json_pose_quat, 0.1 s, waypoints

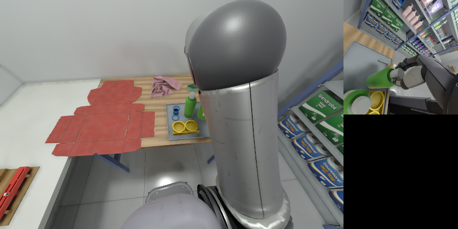R 444 -270 218, 0 0 -100, -58 -81 0, 20, tips 13 23 104, 20 55 105, 5 56 105, -8 36 47. Base. Camera 122 -18 573, 57 -14 -81, -23 -97 0
{"arm": {"position": [0.444, -0.270, 0.218], "rotation": [0.001, -0.952, 0.305, 0.000], "gripper": 0.020, "thumb": [0.013, 0.023, 0.104], "index": [0.020, 0.055, 0.105], "middle": [0.005, 0.056, 0.105], "ring": [-0.008, 0.036, 0.047]}, "base": [0.000, 0.000, 0.000]}

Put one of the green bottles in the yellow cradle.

{"arm": {"position": [0.439, -0.258, 0.220], "rotation": [0.001, -0.917, 0.399, 0.001], "gripper": 0.006, "thumb": [0.016, 0.051, 0.092], "index": [0.018, 0.040, 0.100], "middle": [0.004, 0.042, 0.099], "ring": [-0.008, 0.035, 0.048]}}
